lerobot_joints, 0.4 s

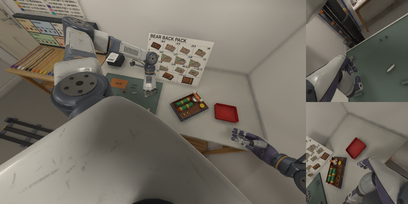R joints 46 69 -69 120 -98 35 -92, 443 -135 146, -18 89 -41, 79 -11 -60, 96, tips 15 -12 123, 21 106 124, 4 106 125, -13 107 122, -28 104 102. L joints 80 76 -111 104 114 -74 -118, 338 368 55, 3 4 -100, 72 70 5, 5, tips 18 -32 106, 18 -62 107, 6 -43 74, -10 -40 66, -21 -39 60. Torso joints 756. Base. Head 47 60. Camera 95 49 630, 33 36 -87, 74 -68 0
{"right_j1.pos": 45.8, "right_j2.pos": 68.8, "right_j3.pos": -69.2, "right_j4.pos": 120.4, "right_j5.pos": -98.3, "right_j6.pos": 34.9, "right_j7.pos": -92.3, "right_grip.pos": 100, "right_thumb_x.pos": 15.0, "right_thumb_y.pos": -12.1, "right_thumb_z.pos": 123.1, "right_index_x.pos": 21.1, "right_index_y.pos": 105.7, "right_index_z.pos": 124.2, "right_middle_x.pos": 4.0, "right_middle_y.pos": 106.4, "right_middle_z.pos": 125.3, "right_ring_x.pos": -12.5, "right_ring_y.pos": 106.7, "right_ring_z.pos": 121.6, "right_little_x.pos": -28.1, "right_little_y.pos": 104.4, "right_little_z.pos": 102.2, "left_j1.pos": 80.2, "left_j2.pos": 75.8, "left_j3.pos": -111.0, "left_j4.pos": 103.7, "left_j5.pos": 113.9, "left_j6.pos": -74.3, "left_j7.pos": -118.1, "left_grip.pos": 6, "left_thumb_x.pos": 17.6, "left_thumb_y.pos": -32.2, "left_thumb_z.pos": 106.3, "left_index_x.pos": 17.9, "left_index_y.pos": -61.6, "left_index_z.pos": 107.3, "left_middle_x.pos": 6.3, "left_middle_y.pos": -43.4, "left_middle_z.pos": 73.9, "left_ring_x.pos": -9.9, "left_ring_y.pos": -40.1, "left_ring_z.pos": 66.0, "left_little_x.pos": -21.4, "left_little_y.pos": -39.2, "left_little_z.pos": 59.6, "t1.pos": 756.3, "forward.pos": 0.0, "left.pos": 0.0, "turn_left.pos": 0.0, "pan.pos": 47.3, "tilt.pos": 60.5}

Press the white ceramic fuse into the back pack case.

{"right_j1.pos": 45.8, "right_j2.pos": 68.8, "right_j3.pos": -69.2, "right_j4.pos": 120.3, "right_j5.pos": -98.2, "right_j6.pos": 34.9, "right_j7.pos": -92.4, "right_grip.pos": 100, "right_thumb_x.pos": 14.9, "right_thumb_y.pos": -12.0, "right_thumb_z.pos": 123.1, "right_index_x.pos": 21.1, "right_index_y.pos": 105.6, "right_index_z.pos": 124.3, "right_middle_x.pos": 3.9, "right_middle_y.pos": 106.3, "right_middle_z.pos": 125.3, "right_ring_x.pos": -12.6, "right_ring_y.pos": 106.7, "right_ring_z.pos": 121.6, "right_little_x.pos": -28.1, "right_little_y.pos": 104.3, "right_little_z.pos": 102.2, "left_j1.pos": 77.8, "left_j2.pos": 88.3, "left_j3.pos": -111.4, "left_j4.pos": 102.2, "left_j5.pos": 115.1, "left_j6.pos": -73.4, "left_j7.pos": -124.2, "left_grip.pos": 5, "left_thumb_x.pos": 17.4, "left_thumb_y.pos": -32.3, "left_thumb_z.pos": 105.9, "left_index_x.pos": 17.4, "left_index_y.pos": -61.8, "left_index_z.pos": 107.3, "left_middle_x.pos": 6.3, "left_middle_y.pos": -43.4, "left_middle_z.pos": 74.0, "left_ring_x.pos": -9.9, "left_ring_y.pos": -40.2, "left_ring_z.pos": 66.2, "left_little_x.pos": -21.0, "left_little_y.pos": -38.9, "left_little_z.pos": 60.0, "t1.pos": 756.3, "forward.pos": 0.0, "left.pos": 0.0, "turn_left.pos": 0.0, "pan.pos": 47.3, "tilt.pos": 60.5}
